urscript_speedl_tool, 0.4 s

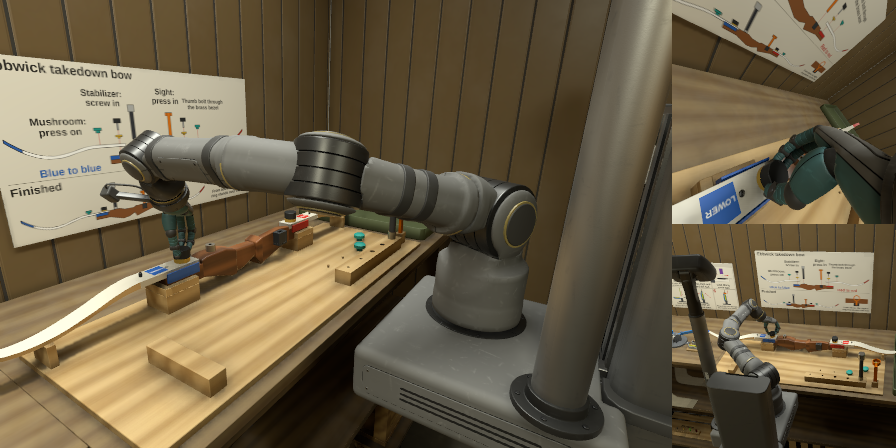R -292 271 695, -1 100 -1, 6 1 100, 24, tips 11 19 104, 21 56 105, 6 56 105. Base. Camera 388, 1 29 96, 100 -3 0

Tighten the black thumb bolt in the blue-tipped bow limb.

speedl(in_tool([-0.001, 0.003, 0.001, -0.02, 0.00, 0.06]), a=5)
rq_move(163)
set_thumb([-0.008, -0.058, 0.015])
set_index([0.005, 0.030, 0.008])
set_middle([0.002, 0.036, 0.013])
set_base([0.000, 0.000, 0.000])
